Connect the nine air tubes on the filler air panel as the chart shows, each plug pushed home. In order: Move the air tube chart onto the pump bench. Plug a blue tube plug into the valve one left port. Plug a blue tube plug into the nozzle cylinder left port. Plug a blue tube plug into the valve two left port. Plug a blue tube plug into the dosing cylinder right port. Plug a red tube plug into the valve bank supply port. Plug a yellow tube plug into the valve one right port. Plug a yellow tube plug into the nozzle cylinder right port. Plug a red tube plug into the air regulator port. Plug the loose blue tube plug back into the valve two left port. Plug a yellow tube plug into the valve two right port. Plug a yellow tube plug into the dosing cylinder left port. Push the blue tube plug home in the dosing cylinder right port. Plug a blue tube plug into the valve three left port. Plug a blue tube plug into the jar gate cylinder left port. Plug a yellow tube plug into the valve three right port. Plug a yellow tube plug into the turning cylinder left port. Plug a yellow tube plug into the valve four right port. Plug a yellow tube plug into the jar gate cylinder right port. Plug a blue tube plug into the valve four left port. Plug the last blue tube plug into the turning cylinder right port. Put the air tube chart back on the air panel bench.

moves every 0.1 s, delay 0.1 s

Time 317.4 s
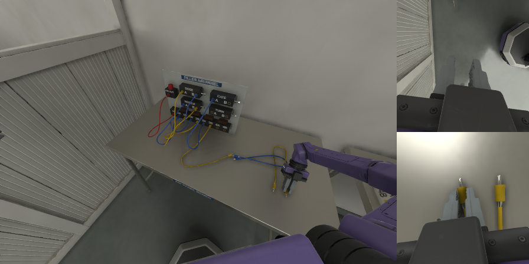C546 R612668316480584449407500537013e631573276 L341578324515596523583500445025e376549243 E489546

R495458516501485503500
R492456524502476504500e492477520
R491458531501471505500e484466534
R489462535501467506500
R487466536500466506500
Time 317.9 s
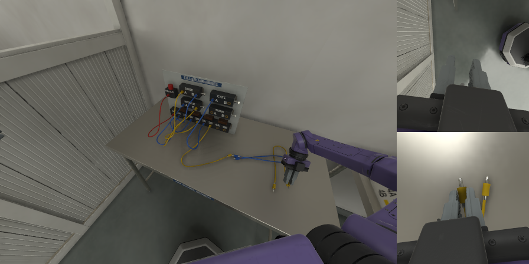C546 R611655322487584448402496518013e630569278 L341578324515596523583500445025e376549243 E489546

R484469535500465505500
R483472533500464503500
R480476530500464499500
R478479527500465496500
R475483524501465493500
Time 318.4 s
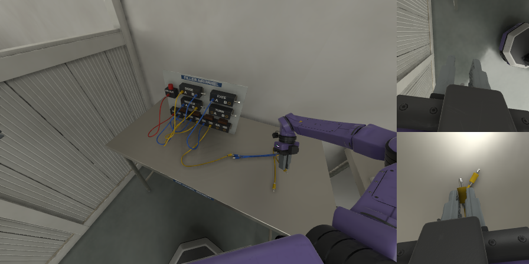C546 R605643335507584446404491473013e619557293 L341578324515596523583500445025e376549243 E489546

R474485522503466491500
R472487521504466490500
R472488521506466490500
R471488521506466490500
R471488522507466491500
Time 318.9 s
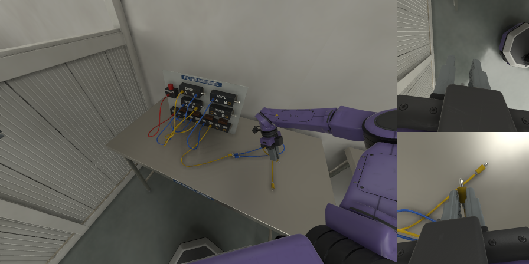C546 R596637343538583459425502434013e607549302 L341578324515596523583500445025e376549243 E489546

R470488523508467492500
R469488524509467493500
R468488524509467493500
R468488524510466494500
R467488524510466495500
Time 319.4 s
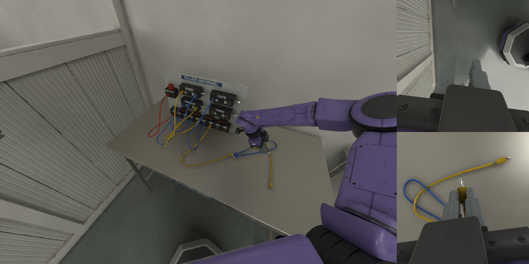C546 R584633352559580489461516410013e598542305 L341578324515596523583500445025e376549243 E489546

R466488524511466496500
R465488524511467497500
R464488523512467498500
R463488524512467499500
R462488523512467500500
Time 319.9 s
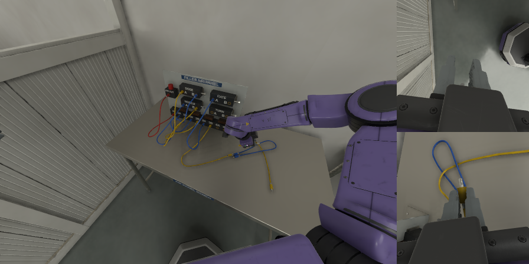C546 R572628361560575526503531405013e592537306 L341578324515596523583500445025e376549243 E489546

R462488523512467501500
R460487524512467502500
R457487526512466504500
R453488530511465507500
R447488536510463511500
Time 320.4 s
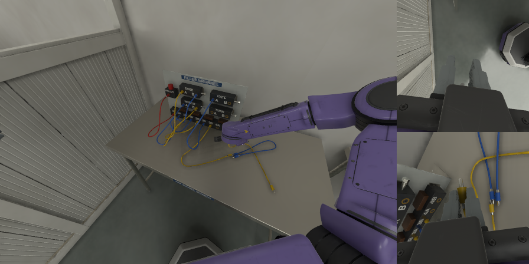C546 R557624370541569560541545420013e592535304 L341578324515596523583500445025e376549243 E489546

R442488543509462514500
R438488549508461517500
R437490554506462519500
R442496559504466518500
R451503563503472515500
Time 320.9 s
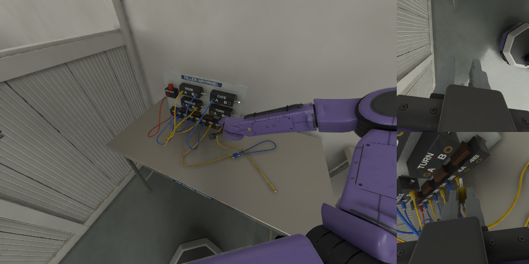C546 R535620385496564577563561452013e598541305 L341578324515596523583500445025e376549243 E489546

R466513563502481511500
R478520558e472529526
R487521548e472525522
R492518536e476520517
R496512522e484514511
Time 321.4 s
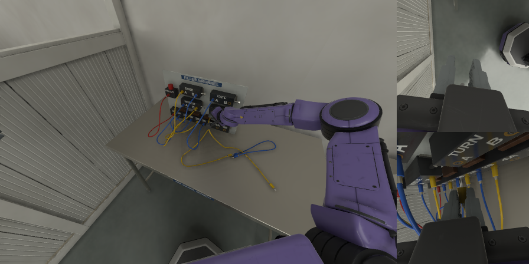C546 R521624407468560573564570470013e590551313 L341578324515596523583500445025e376549243 E489546

hold
hold
R501501502
hold
hold
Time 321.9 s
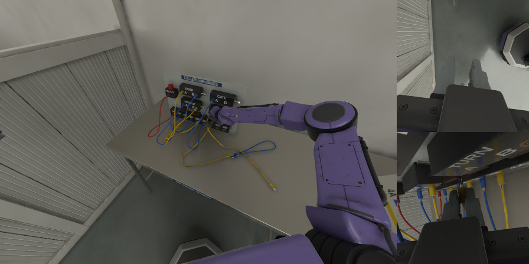C546 R520627413468560573564571470013e586555316 L341578324515596523583500445025e376549243 E489546

hold
hold
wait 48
R501499502500499500500
R502499504500498500500
R504499506
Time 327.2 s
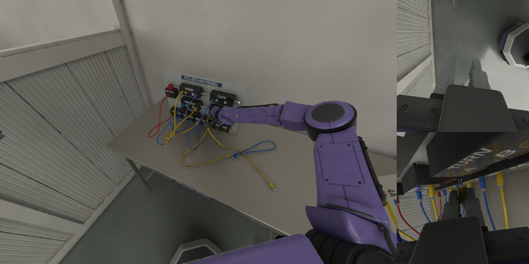C546 R520627413468560573564571470013e586555316 L341578324515596523583500445025e376549243 E489546

R504499507
R505499509
R505499509
R505500511
R506499512
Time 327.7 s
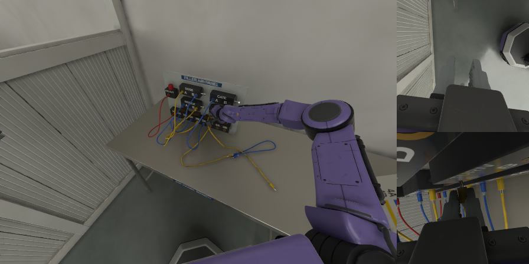C546 R522627416466560573564571471013e585555317 L341578324515596523583500445025e376549243 E489546

R507500514
R507499514
R507499515
R507499516
hold
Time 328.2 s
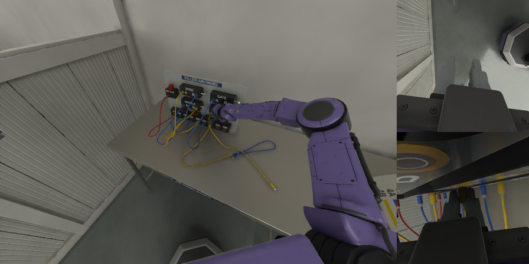C546 R523627419466561572564571471013e582554318 L341578324515596523583500445025e377549244 E489546

R505499511
R503500506
R500500502
R500500501
R500500500501501500500
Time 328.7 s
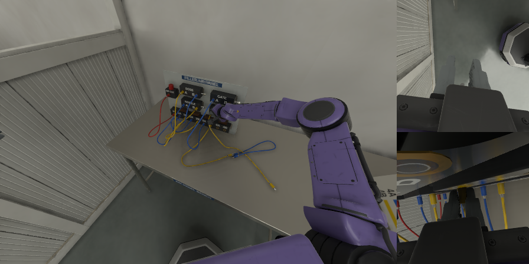C546 R523627418466561572565571471013e582553318 L341578324515596523583500445025e377549244 E489546

hold
hold
hold
hold
R501500501500500500512
hold
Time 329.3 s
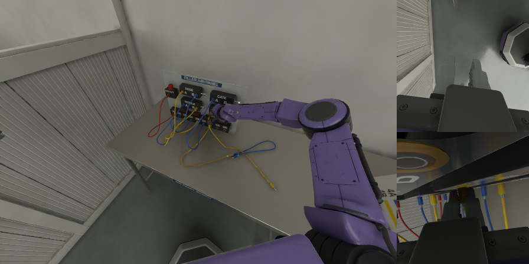C546 R523627418467560573564571471013e583554317 L341578324515596523583500445025e376549243 E489546

hold
hold
R500498498
R502493490
R505486479
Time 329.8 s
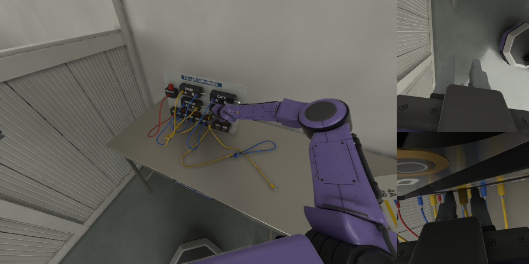C546 R523627418467560573565571471025e583554317 L341578324515596523583500445025e376549243 E489546

R507479465
R510476453500502499500
R519481445498510497500
R529492442496520494500
R540504445494530491500
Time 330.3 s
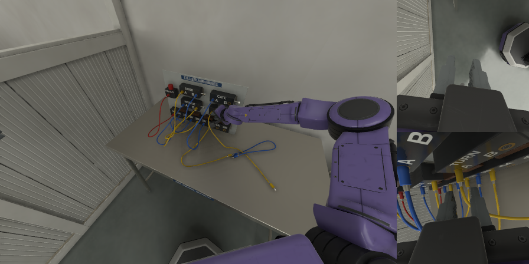C546 R527620404471561574564570468025e593549311 L341578324515596523583500445025e376549243 E489546

R546513450492536490500e502481489
R551519453491539490500
R552521454489540490500
R553522453488540491500
R553522451487541492500
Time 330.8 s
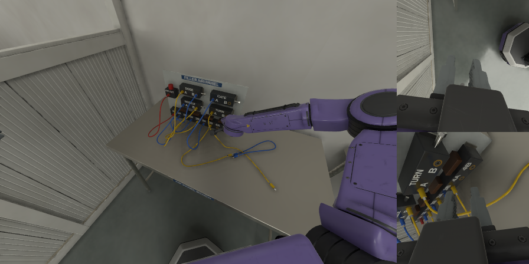C546 R544625385511570571550558435025e596542306 L341578324515596523583500445025e376549243 E489546

R552522450486541493500
R550522449486541494500
R549521449485541496500
R548522448485541497500
R547521448485541499500
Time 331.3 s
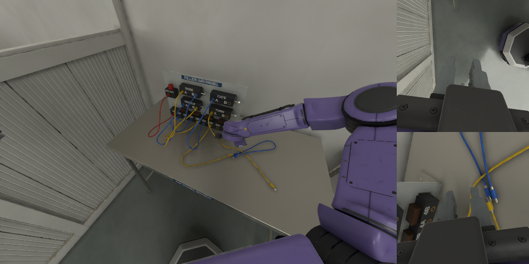C546 R563633367546578543513542410025e592539307 L341578324515596523583500445025e377549243 E489546

R546521448485541500500
R545521448485541502500
R543521447485541504500
R542522448486541505500
R540523448487540506500
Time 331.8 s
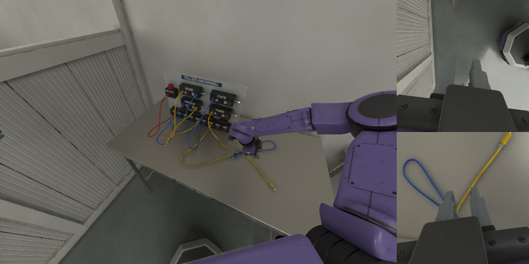C546 R580641349556583500464524410025e598543306 L341578324515596523583500445025e377549243 E489546

R538527450488539507500
R535531453489537508500
R531536458491534508500
R527539464493531508500
R521536471495524507500
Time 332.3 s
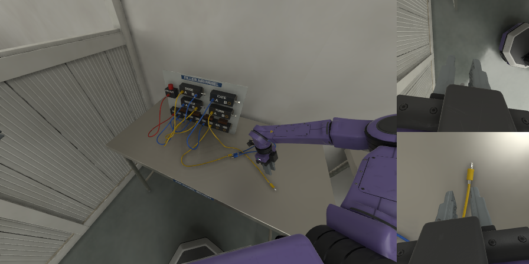C546 R593652331539585464424507436025e611552300 L341578324515596523583500445025e376549243 E489546

R516529478496518505500
R510518486498511503500
hold
hold
hold
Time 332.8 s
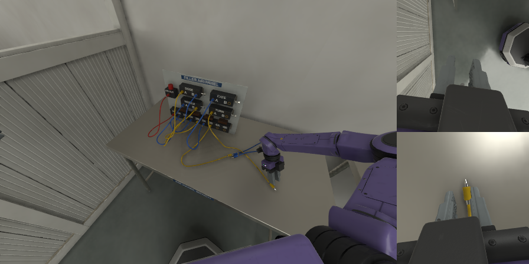C546 R598661324526585454412500452025e618560295 L341578324515596523583500445025e376549243 E489546

hold
R499506499499501500500
R497511498498502500500
R497516497498503500500
R497518498
R498518499499502500500
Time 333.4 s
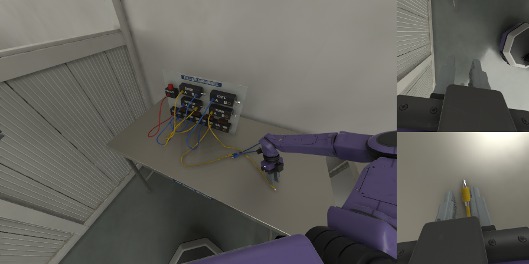C546 R598663324525584452411500454025e617561297 L341578324515596523583500445025e376549243 E489546

R499516499
R499512500
hold
R500503500
hold
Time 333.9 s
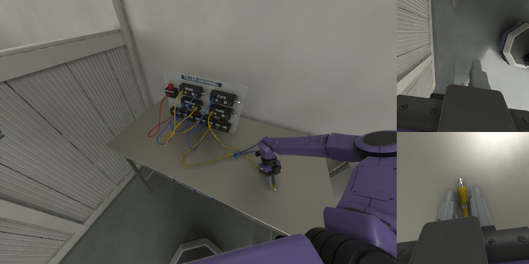C546 R597669323524584451411499455025e615564299 L341578324515596523583500445025e376549243 E489546

hold
R500500500500500500475
hold
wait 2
R500495500
R500487501501499500500
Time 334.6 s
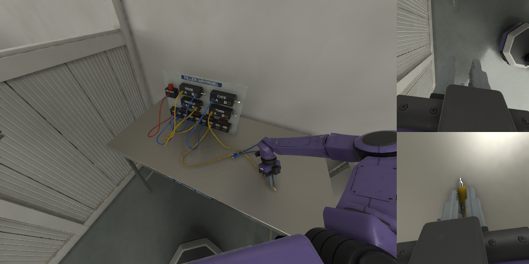C546 R597669323524584451411499455013e615564300 L341578324515596523583500445025e376549243 E489546

R496475505501495500500
R491463511502490500500
R483455519502483500500
R477453528503476500500
R471455534503470501500
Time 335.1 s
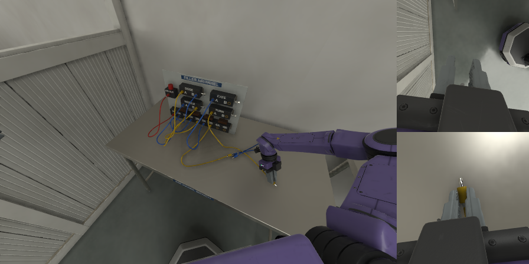C546 R595660326527585455414500448013e615559298 L341578324515596523583500445025e376549243 E489546

R467458538504467501500
R465461539504465500500
R463465538505465500500
R460469536506465499500
R458473535507466498500
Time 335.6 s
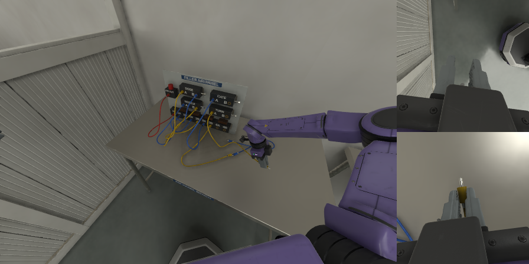C546 R584644339542587473442503418013e606548303 L341578324515596523583500445025e376549243 E489546

R456477535508466497500
R454482533509466496500
R452485532510466496500
R451487531511467496500
R450488531512467497500
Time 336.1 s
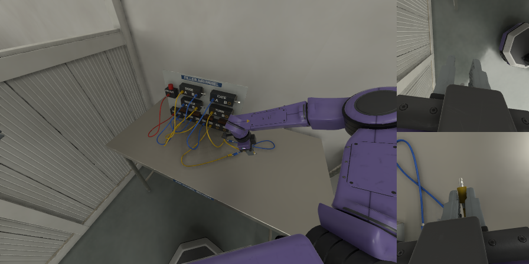C546 R567636352551586503483513402013e593541307 L341578324515596523583500445025e376549243 E489546

R449488531512467498500
R449489531511467499500
R450491532510466500500
R454495533507465501500
R459500535503464500500
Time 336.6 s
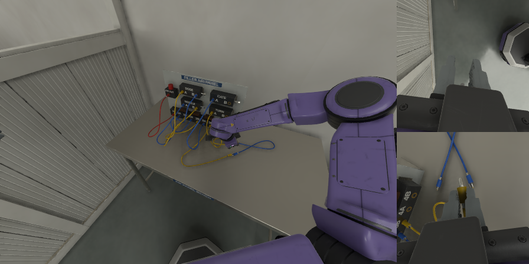C546 R548631364545581536525527407013e583537310 L341578324515596523583500445025e376549243 E489546

R468507537497463498500
R478514538492463494500
R487520539488463491500
R495525539486463487500
R503530542487466486500
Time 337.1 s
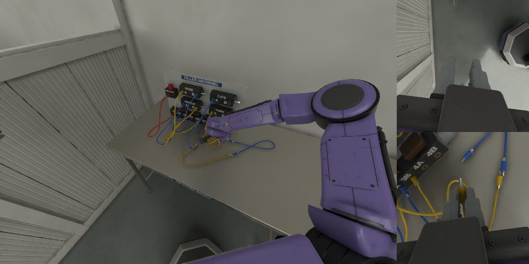C546 R536634377528582550566522428013e579541313 L341578324515596523583500445025e376549243 E489546

R510536547489470486500
R515541550492477489500
R518543548495485493500
R519540541
R517534531
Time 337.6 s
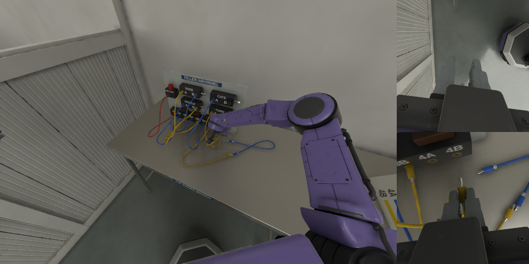C546 R538647394523585548590501455013e574552319 L341578324515596523583500445025e376549243 E489546

R513524521
R508514512
hold
hold
hold
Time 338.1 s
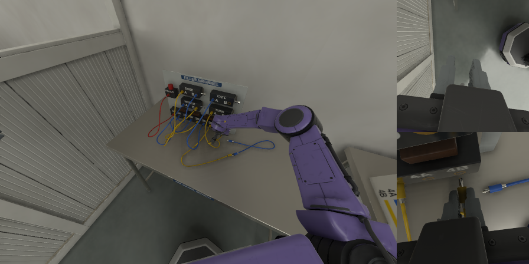C546 R542656403522585548591500458013e572562321 L341578324515596523583500445025e376549243 E489546

hold
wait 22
R501500502501500500500
R502500504501501499500
R503500506
R504500507
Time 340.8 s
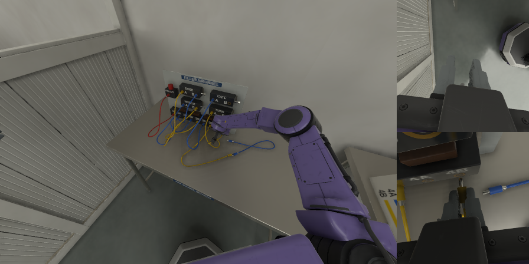C546 R543656403523584548591500458013e572562321 L341578324515596523583500445025e376549243 E489546

R504500508501500500500
R504500510
R505500511
R507500513
R507500514
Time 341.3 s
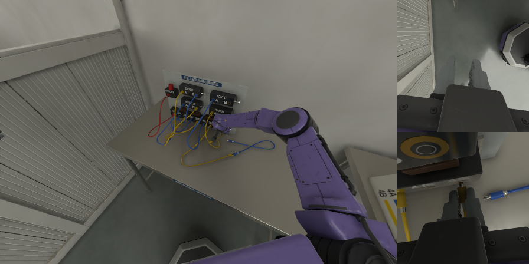C546 R544656406523584548590500457013e571564322 L341578324515596523583500445025e377549244 E489546

R507500514
R508500515
R507500515
hold
R506500512
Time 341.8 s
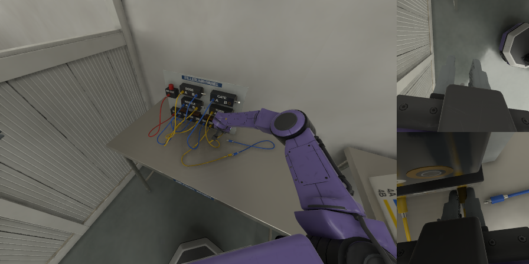C546 R545656409523585547590500457013e571566323 L341578324515596523583500445025e377549244 E489546

R504500507
R501500502
R501500501
hold
R501500501
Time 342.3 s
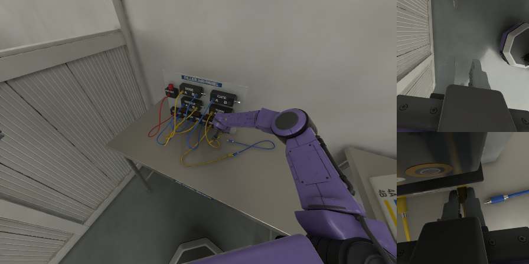C546 R545656408523585548590500457013e571565322 L341578324515596523583500445025e377549243 E489546

hold
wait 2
R501500501500500499512
hold
hold
R500500500500500500500
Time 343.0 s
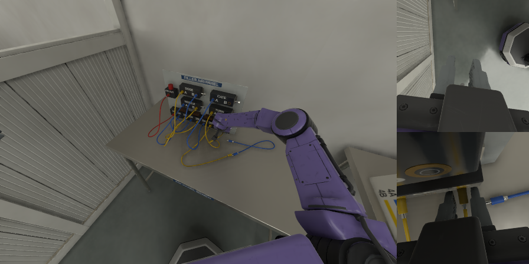C546 R545656408523584549590500457025e571565322 L341578324515596523583500445025e376549243 E489546

R498495496
R496488490
R492478481501501501500
R488469471501502501500
R484461461501505503500
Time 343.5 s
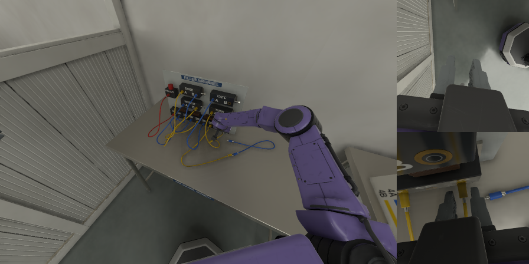C546 R543652405523584549590500457025e572562321 L341578324515596523583500445025e376549243 E489546

R482456453501508504500
R487456448501514505500
R496460447501521503500
R509476450500528502500e506474488
R520500456498533499500e499490496
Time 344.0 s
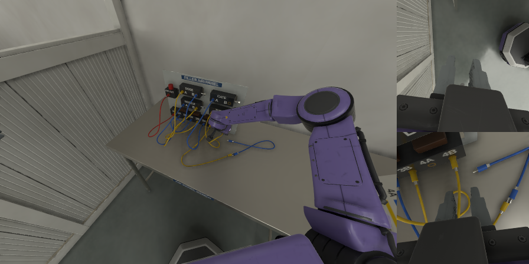C546 R539637387526584547583505444025e577546316 L341578324515596523583500445025e376549243 E489546

R527525461497536498500
R530543465496536497500
R527552469496532498500
R522555476497526498500
R515551482498518499500
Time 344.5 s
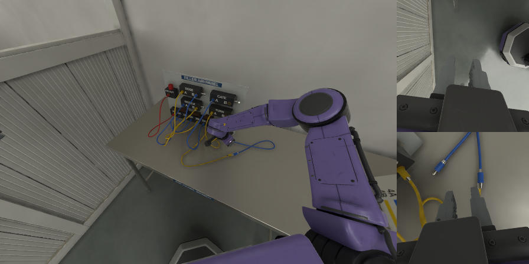C546 R548647373544585529552502414025e575547316 L341578324515596523583500445025e376549243 E489546

R510542488499511499500
R506530493499506500500
hold
hold
R500503499500501500500
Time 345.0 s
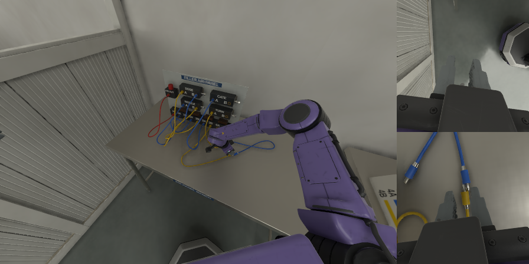C546 R552661370549585521540500408025e573557320 L341578324515596523583500445025e376549243 E489546

hold
R500500500
hold
R499502500
R497507499501501499500
R496513498
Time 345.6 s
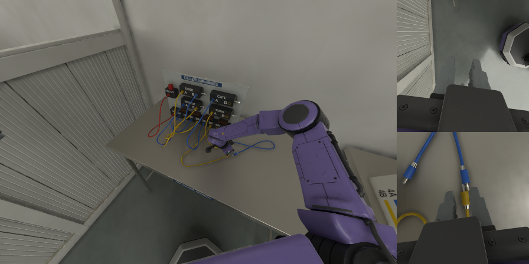C546 R552661370549585520539500408025e573557320 L341578324515596523583500445025e376549243 E489546

R496517497501501498500
R497518498
R499517499
R500514499
hold
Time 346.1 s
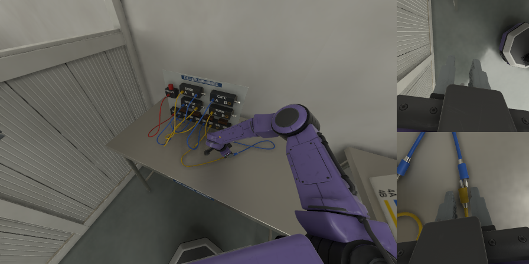C546 R550667369551584521538500408025e569561321 L341578324515596523583500445025e376549243 E489546

hold
hold
hold
R500500500500500500475
hold
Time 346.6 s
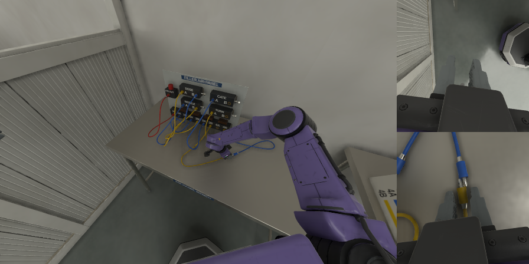C546 R550669369551584521538500408025e569563322 L341578324515596523583500445025e376549243 E489546

hold
hold
R500499500
R500491501
R499481503
